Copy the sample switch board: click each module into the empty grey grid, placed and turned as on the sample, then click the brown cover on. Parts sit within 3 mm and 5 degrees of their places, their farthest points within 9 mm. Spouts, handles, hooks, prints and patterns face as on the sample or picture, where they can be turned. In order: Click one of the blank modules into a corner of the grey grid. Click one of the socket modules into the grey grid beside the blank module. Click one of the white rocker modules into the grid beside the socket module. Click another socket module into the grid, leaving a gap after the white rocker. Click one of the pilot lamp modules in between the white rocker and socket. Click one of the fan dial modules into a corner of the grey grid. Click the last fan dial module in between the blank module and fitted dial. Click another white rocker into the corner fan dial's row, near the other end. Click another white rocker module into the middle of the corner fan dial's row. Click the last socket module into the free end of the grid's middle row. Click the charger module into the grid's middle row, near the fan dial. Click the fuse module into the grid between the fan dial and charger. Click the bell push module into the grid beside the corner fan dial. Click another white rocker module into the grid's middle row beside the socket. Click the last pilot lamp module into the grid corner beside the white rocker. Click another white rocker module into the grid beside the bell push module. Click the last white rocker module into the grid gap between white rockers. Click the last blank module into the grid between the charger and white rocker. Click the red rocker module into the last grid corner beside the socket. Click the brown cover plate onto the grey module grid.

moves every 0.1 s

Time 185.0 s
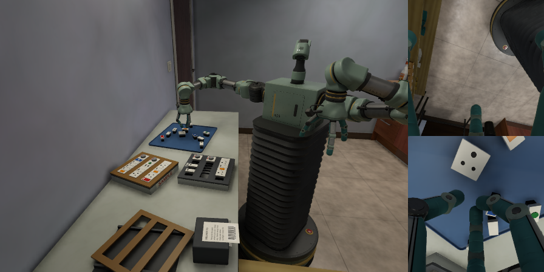C525 R466645593500600500599500515013t500475647i508504647m493505647e515582643 L604594430500600500431500572142t500582647i571459647m429459647e667560410

R498520524
R500514511
R500506504500499501500
hold
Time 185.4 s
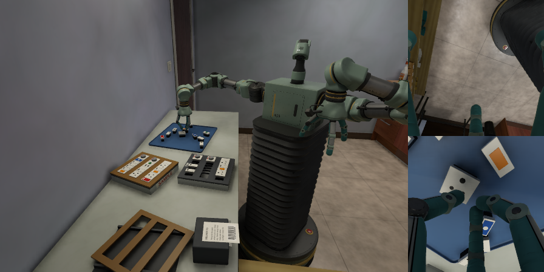C525 R465651599501600500599499517013t500475647i508504647m493505647e517582645 L604594430500600500431500572142t500582647i571459647m429459647e667560410

hold
hold
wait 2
R502498499
hold
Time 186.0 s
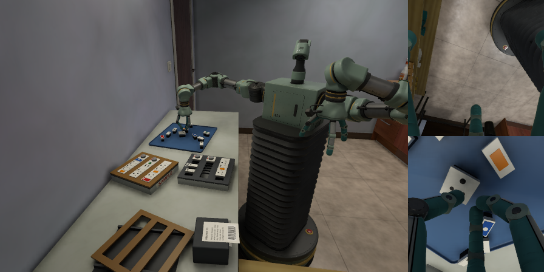C525 R465651599500600500598500517013t500475647i508504647m493505647e517582645 L604594430500600500431500572142t500582647i571459647m429459647e667560410

hold
hold
Rt500488500i503502500m497501500
Rt500482502
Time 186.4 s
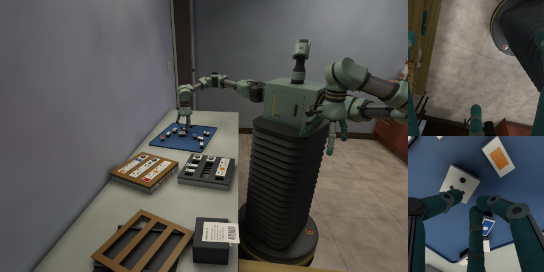C525 R465651599500600500598500517018t500469647i509505646m492505647e517582645 L604594430500600500431500572142t500582647i571459647m429459647e667560410

Rt500481502
Rt500481500
Rt500483498
Rt500487498
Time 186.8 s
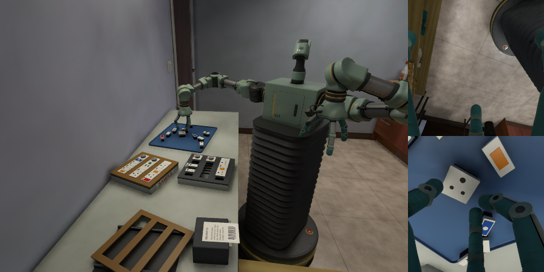C525 R465651599500600500598500517037t500445647i511506647m490506647e517582645 L604594430500600500431500572142t500582647i571459647m429459647e667560410

hold
hold
hold
R501508499t500499500
R501518498501501500500
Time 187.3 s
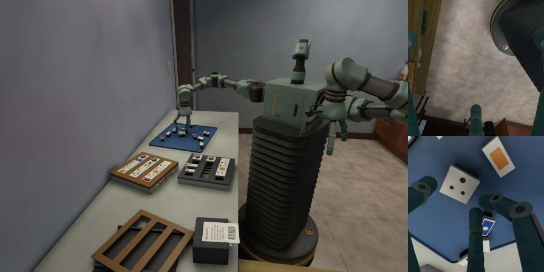C525 R465651599500600500598500517040t500441647i511506647m490506647e517582645 L604594430500600500431500572142t500582647i571459647m429459647e667560410

R501524498
R501522499
R501515500
hold
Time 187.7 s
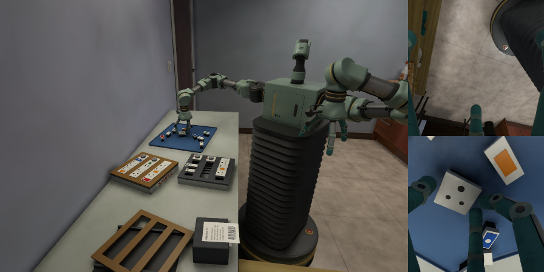C525 R465658598500600501599500516040t500440647i511506647m490506647e516583644 L604594430500600500431500572142t500582647i571459647m429459647e667560410

hold
hold
hold
Rt500522500i488493493m511494494
hold
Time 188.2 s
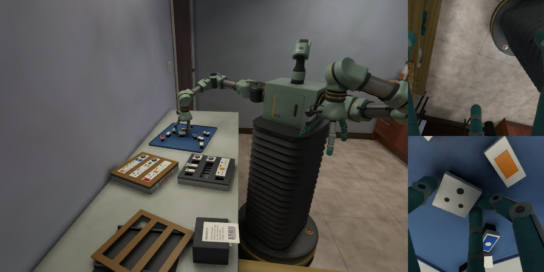C525 R465659598500600501599500516034t500445647i509505646m492505646e516583644 L604594430500600500431500572142t500582647i571459647m429459647e667560410

Rt500521499i489494492m510495493
Rt500525496i488491491m512491491
Ri489490492
hold
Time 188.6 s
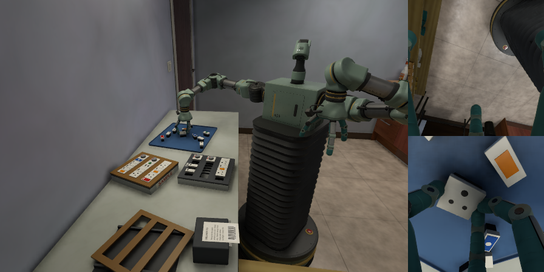C525 R465659598500600501599500516029t500451648i506507644m494507645e516583644 L604594430500600500431500572142t500582647i571459647m429459647e667560410

Rt500522496m511489492
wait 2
R501485500
R502471498
R503457491500498500500
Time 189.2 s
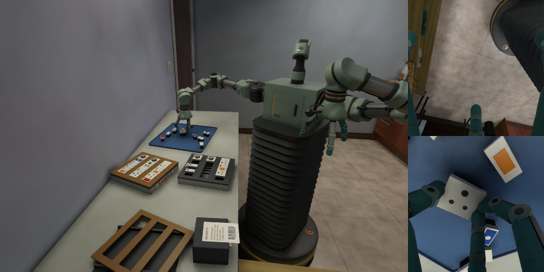C525 R465655598500600501599500516029t500451648i506507645m494507645e516582644 L604594430500600500431500572142t500582647i571459647m429459647e667560410

R506453481500495500500
R510461464500490500500
R514475448500486500500
R517488436499483500500
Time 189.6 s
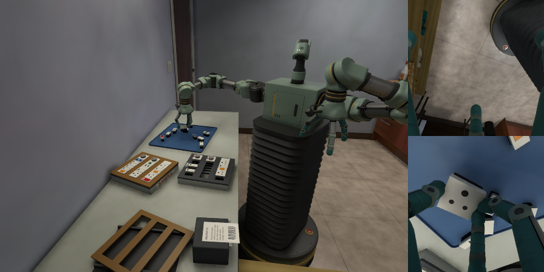C525 R468643587500600501596500527029t500451648i506507645m494507645e514582642 L604594430500600500431500572142t500582647i571459647m429459647e667560410

R518496430499482500500
R519499429499481501500
R519499428500481501500e462515457
R519499428500481500500e462513451
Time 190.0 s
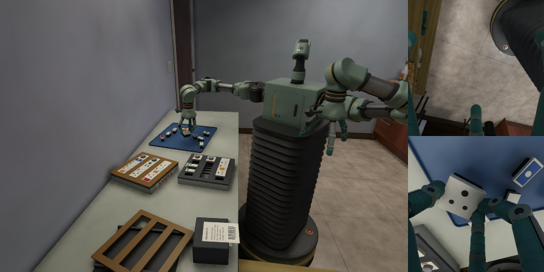C525 R474643564499600500589501546029t500451648i506507645m494507645e503587631 L604594430500600500431500572142t500582647i571459647m429459647e667560410

R519499428499481500500
R519499428499481500500
R519500428499481500500
R519499428499481501500
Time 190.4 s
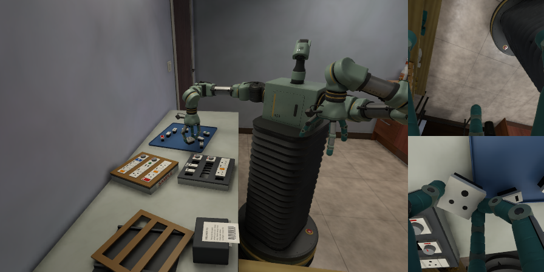C525 R480644541500600499577501564029t500451648i506507645m494507645e492590613 L604594430500600500431500572142t500582647i571459647m429459647e667560410

R519500429499481501500
R519499429499481501500
R519499429499481501500
R519499428499481500500
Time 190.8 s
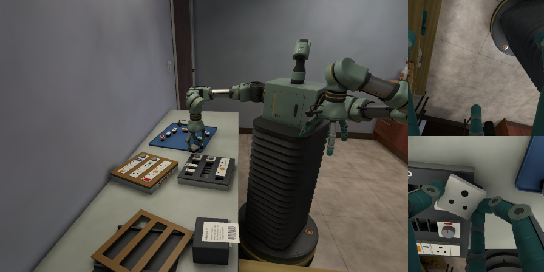C525 R486644518499600499562502579029t500452648i506507645m494507645e485593592 L604594430500600500431500572142t500582647i571459647m429459647e667560410

R519500428500481500500
R518500429500481501500
R518500429499481501500
R518499430499482501500
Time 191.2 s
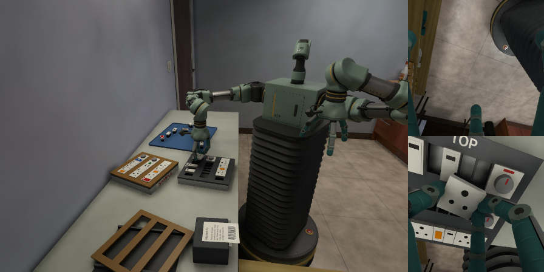C525 R492644495499600499544502590029t500452648i506507645m494507645e484593568 L604594430500600500431500572142t500582647i571459647m429459647e667560410

R518499432499482501500
R516499442499485501500
R512499455499488501500
R508499473
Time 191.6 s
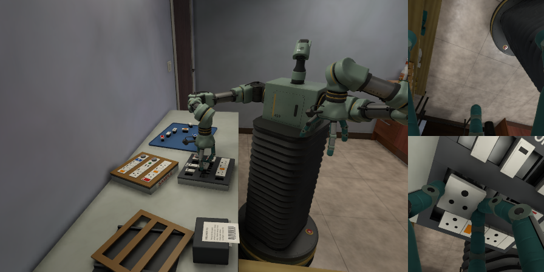C525 R497645477499600498529502596029t500452648i506507645m494507645e487591549 L605594430500600500431500572142t500582647i571459647m429459647e667560410

hold
hold
R500499501499499500500
R500499501
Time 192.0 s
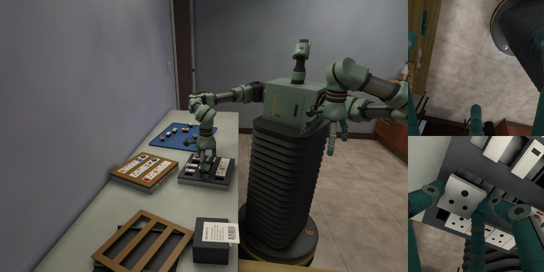C525 R497644475498600498527503596029t500452648i506507645m494507645e488591546 L605594430500600500431500572142t500582647i571459647m429459647e667560410

hold
R501499501500500500500
R501502501
R500509502
R500515502500499500500
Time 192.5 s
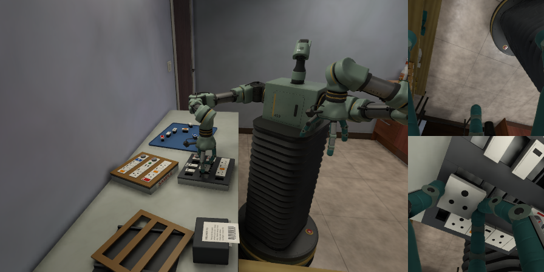C525 R497645475499600498527503596029t500452648i506507645m494507645e488592546 L605594430500600500431500572142t500582647i571459647m429459647e667560410

R500519502
R500518502
R500517501
R500513501
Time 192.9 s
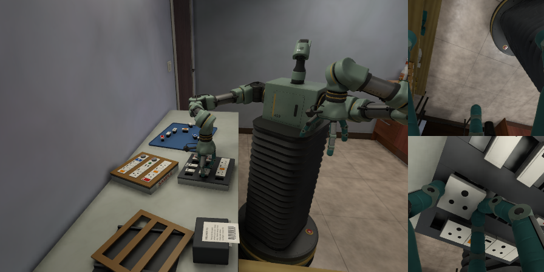C525 R497652475499600498526502597029t500452648i506507645m494507645e488595546 L604594430500600500431500572142t500582647i571459647m429459647e667560410

hold
hold
R501500502
hold
hold
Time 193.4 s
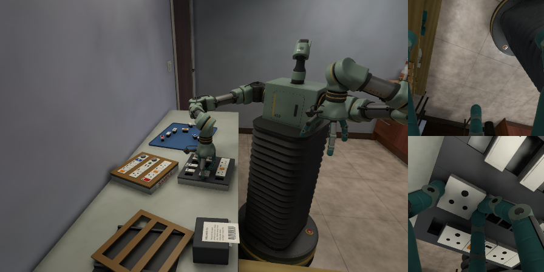C525 R497654475499600498526502597029t500452648i506507645m494507645e489597546 L604594430500600500431500572142t500582647i571459647m429459647e667560410

R500499501t500496500i503501499m497501499
Rt500477498i506504500m494504500
Rm494504500
Rt500479496i507503499m494504499
